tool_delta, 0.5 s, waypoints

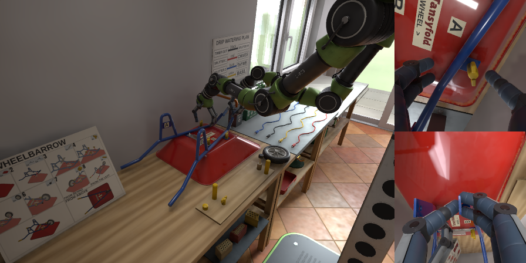R 204 556 1230, -25 93 -28, 75 0 -66, 0, tips 0 -7 144, 12 7 145, -12 6 145. L 43 592 1193, 0 100 0, -88 0 47, 70, tips 0 44 145, 12 -44 146, -12 -43 146. Base. Camera 730, 0 48 88, 100 -1 0

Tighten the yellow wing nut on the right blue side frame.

R503500506500500500501t500525485i500475485m500475485 L499496501500500500501t500500500i500500500m500500500 B500500500
